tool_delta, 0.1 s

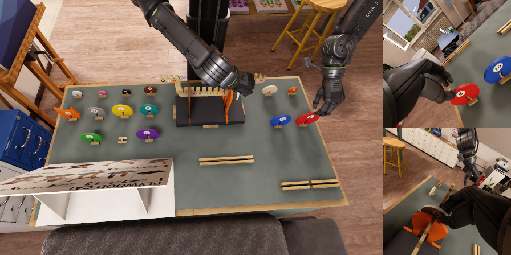R 159 535 425, 2 96 29, 100 -5 8, 4, tips 13 31 104, 20 46 104, 6 49 105, -9 36 47, -18 35 42. L 436 592 380, 1 99 -12, -5 12 99, 15, tips 13 -25 105, 20 -53 105, 6 -53 105, -8 -33 55, -18 -33 50. Base. Camera 710, 1 89 46, 100 -1 0

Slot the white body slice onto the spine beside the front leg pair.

R500502493500500500512t500494500i501507502m500502500r500500500l500500500 L500500500500500500501t500500500r500500499l501500499 B500500500
